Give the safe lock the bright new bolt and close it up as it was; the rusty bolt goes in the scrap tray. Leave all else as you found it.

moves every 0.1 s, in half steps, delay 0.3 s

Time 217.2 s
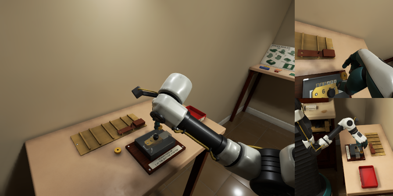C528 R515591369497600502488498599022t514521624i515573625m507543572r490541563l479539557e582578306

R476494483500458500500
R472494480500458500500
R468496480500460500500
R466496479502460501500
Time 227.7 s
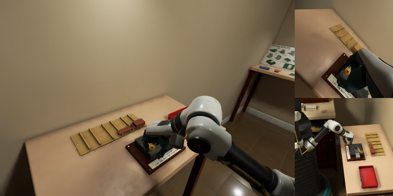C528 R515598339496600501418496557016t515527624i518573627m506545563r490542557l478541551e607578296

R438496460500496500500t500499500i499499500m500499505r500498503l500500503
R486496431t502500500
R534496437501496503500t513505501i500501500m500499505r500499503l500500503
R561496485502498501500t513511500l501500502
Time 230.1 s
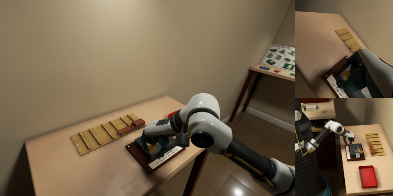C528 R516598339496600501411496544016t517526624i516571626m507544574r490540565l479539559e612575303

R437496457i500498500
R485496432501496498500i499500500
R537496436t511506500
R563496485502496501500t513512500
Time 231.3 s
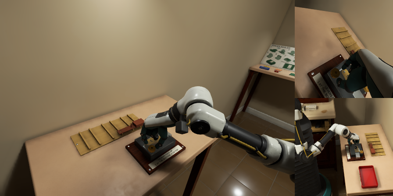C528 R511599347497600501408497539016t511524624i515566625m507544574r490540566l479539560e602577305

R555498541500496500500t503504500
R508500564t500501500
R460504560499498497500t498499500i499490499
R435500507500498500500i500490499
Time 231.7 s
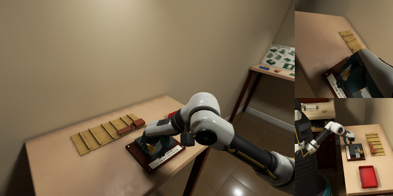C528 R516598339496600501407496536016t517526624i517571626m507544574r490540566l479539560e615572308

R441494452500496500500i500498500
R491496431
R541496441499496502500t510506500
R565496490t512513500
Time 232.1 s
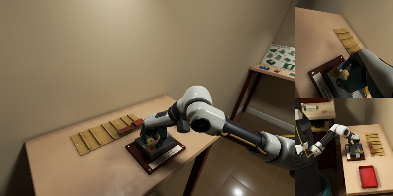C528 R510599347497600501406497534017t510523624i516566625m507544574r490540566l479539560e603576307

R554498542500496500500t503504500
R503500563t500501500
R457504558502498497500i498490498
R432500503500498500500t499499500i499489498
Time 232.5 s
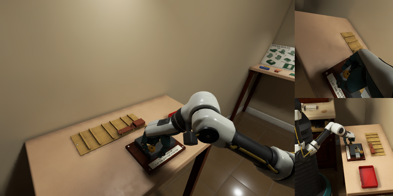C528 R516598339496600500405496532016t516527624i517571626m507544574r490540566l479539560e617569311

R442496450i499498499
R482496437500498500500
R516496456499496502500t511506500i500502500
R526496481t514514500
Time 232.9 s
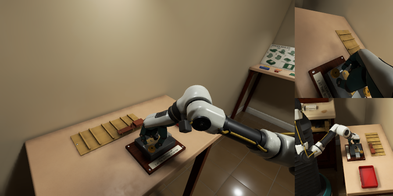C528 R510599347497600501405497530017t510523624i515566625m507544574r490540566l479539560e603575308

Rt505507499
Rt500501500
hold
R498498499
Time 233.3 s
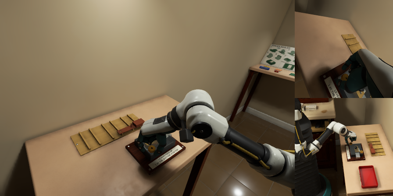C528 R512598339497600501404497528014t517526624i515567625m507544574r490540566l479539560e608575305

R505498496t499499500
R521498489501498498500
R535500493501494498500
R535498526500494500500
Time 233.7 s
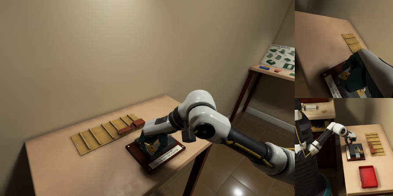C528 R512599340497600500404497528014t516527624i515568625m507544574r490540566l479539560e608575306

R516500557500494500500i500498500
R474502561501496498500i499492499
R441502527501496498500i500486499
R436496467500494500500i500495500
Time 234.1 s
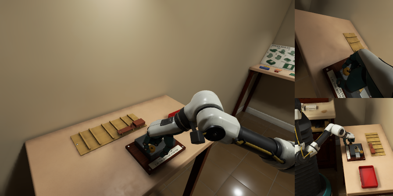C528 R517598341496600500403496524020t515526624i516579626m507544574r490540566l479539560e619565317

R466496437502494501500t498515498i500498500r500500499
R521496447502494501500t499520497i501495498m500500497r500500497l500500498
R559496480502494501500t502510499i500502500m499500500r500501500l500499500
R559498529500494500500m500500501r500500501
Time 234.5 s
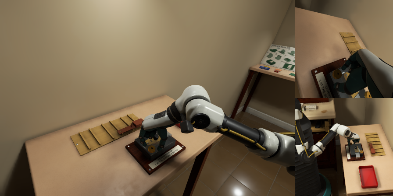C528 R510599344498600500402498521024t515516625i515566625m507544574r490540566l479539560e605575309

R524498557497494501500t500496501l500500501
R470502559501496498500
R436502524499496497500t500499500i499487498
R436496463500494500500
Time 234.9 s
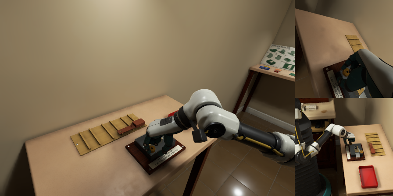C528 R517598341496600500401496516017t515528624i517577627m506544574r490540566l479539559e620562321

R473498434i500499500
R529498441502496501500
R561496477499496502500t510512500
R557498530500494500500t505507499
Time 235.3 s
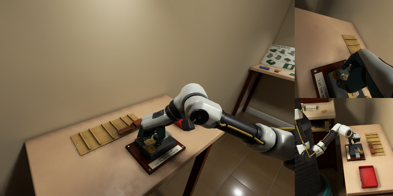C528 R510599344498600500401498513021t506519624i516567625m507544574r490540566l479539560e606573312

R519498561497494501500t501501500
R466502559501496498500
R436502524501496498500i498485498
R438496464500494500500i499494499
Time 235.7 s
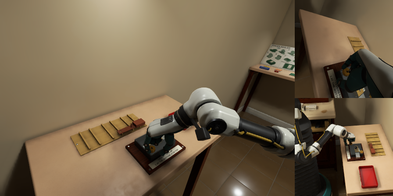C528 R518598341496600500400496509018t516528624i517578627m507544575r490540566l479539560e621559324

R474496432500494500500i500499500
R525496440500496500500i500501500
R560496471499496502500t510511500
R557498521500494500500t506509499i500501500
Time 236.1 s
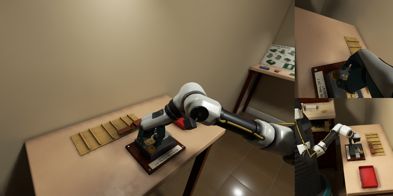C528 R509599345498600500400498506020t506520624i515566625m507544575r490540566l479539560e607571315

R527500559t502502500
R477502561500496500500t500499500
R438502539501498498500i498488498
R434498481500496500500i499489499
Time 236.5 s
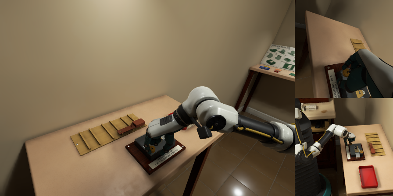C528 R518598340497600499400497501016t516527624i517574626m507544575r490540566l479539560e621557327

R463496435500494500500i500498500
R502496436500494500500
R527496463499494502500t509507500
R528494496499496502500t516513500i500501500
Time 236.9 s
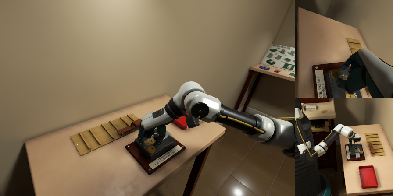C528 R509599346497600500400497499018t510522624i515566625m507544575r490540566l479539560e607569319

R517496522500496500500t508508499
R503498525t503501500
R498500515500498500500t500498501
Rt498498501
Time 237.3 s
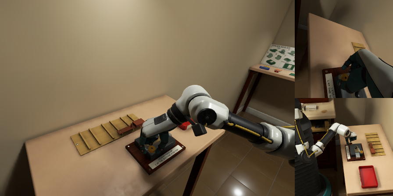C528 R513598340497600500400497495013t515527624i515567625m507544575r490540566l479539560e614564322

Rt498499500
hold
hold
Rt500503500i500498500
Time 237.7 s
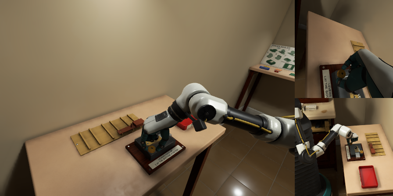C528 R513599343497600499400497493014t516526625i515567625m507544575r490540566l479539560e615562324

Rt500505500i500495500
Ri500495500
R498498499t500499500i500497500
Rt500507498i501493498m500500499r500500499
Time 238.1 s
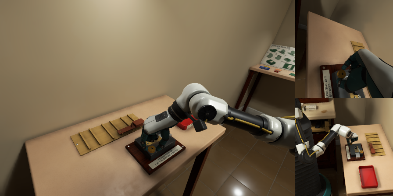C528 R514599343497600500400497493013t515528624i515566625m507544575r490540566l479539560e615562324

Rt501516495i502485495m500500497r500500497l500500497
Rt502524492i504478491l501500497
Rm500500497r500500497
Ri503478492m500500497r500500497l501501498
R498496499500516500500m500500497r500500497l501500498
R498498499498540499500m500500497r500500497l500500498
R499498497498560499500m500500497r500500497l500500498
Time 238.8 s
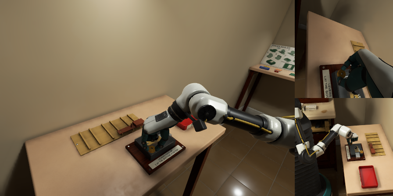C528 R513599343497600499400497493008t515530624i516563625m507544571r490540562l479539556e615562324

R498498499498566499500
R500498500500566500500t506523492m500500497r500501498l500501498
R499498502501566498500
R500498500501556498500t509523492i504479492m500500497r499501498l500501498
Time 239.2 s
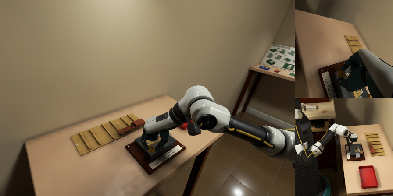C528 R513599343497600499403497526008t511530624i515563625m507544567r491540559l479540554e612571312

R500498500499540497500
R500498500501526498500
R500498500500522500500m500501499r500502499l500501499
R499496497500522500500
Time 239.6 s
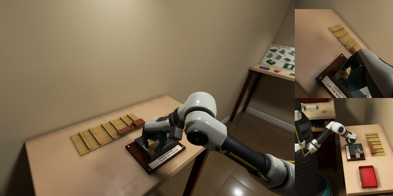C528 R513599343497600499419498559008t513530624i516564625m507544564r490541557l478541552e602579296

R499496497500522500500
R498498499498534499500
R498498499498548499500
R499496497498544499500t509522492r500501500
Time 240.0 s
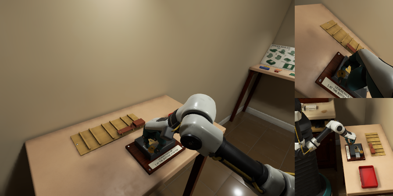C528 R513599343497600500429498570008t512531624i517563625m507545563r490542556l478542551e597581290

R499496497501524498500
Rt513522493
hold
Rt514523492
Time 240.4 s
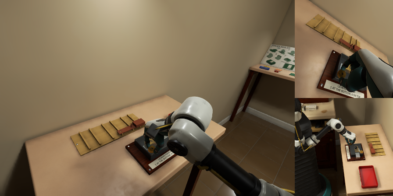C528 R513599343497600499448499586008t510531623i518563625m507545563r490543556l478542551e589583282

hold
hold
hold
Rt514523492i501479492
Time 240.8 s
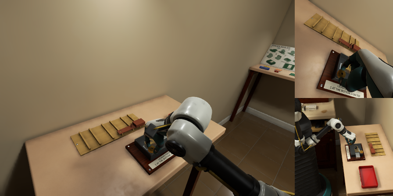C528 R513599343497600500448499586008t511531624i518563625m507545563r490543556l478542551e589583282

hold
Rt510517495i501485495
R499498497500500500500t502505499i502495499
Rt498499500i501501500
Rt498497500i501503500
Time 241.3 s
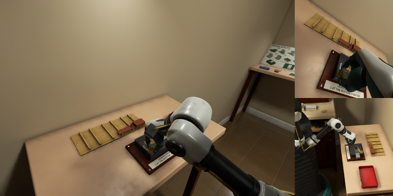C528 R513599343497600500448499585009t514530624i515563625m507545563r490543556l478542551e589583282

R499494497500502500500t499494500i501505500m500500501
R498482499t502491500i500508500m500499505r500500503l500499501
R496468507t503494500i499507500m500498507r500498506l501498505
R489458529i498503500m499498508r500499504l500498504
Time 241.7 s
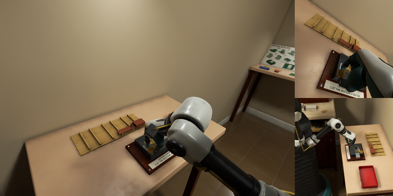C528 R513599343497600500448499585013t512528624i517566625m507545563r490543556l478542551e589583282

R481460554498498503500m499500506r500498506l501499506
R474472580494492510500i499499500l500499504
R469484596488488519500m500501502r500498503l501499504
R468492605486486522500r500500502l500500502
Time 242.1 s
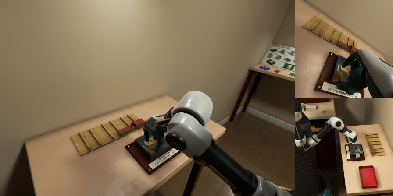C528 R512593346497600500448498586022t514521624i516573626m506543571r490542561l478540555e587582291

R467498607486488522500m500500501
R467508607486488522500r500500501
R467518599486488522500
R473534582492492516500
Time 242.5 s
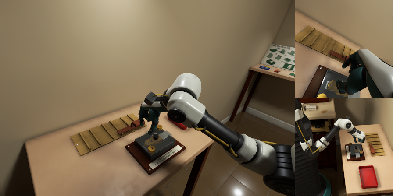C528 R506591365486599492442499581022t514521624i515573626m506544574r490540565l479539559e596571319

R480544558
R487544532
R493534512
R497518501
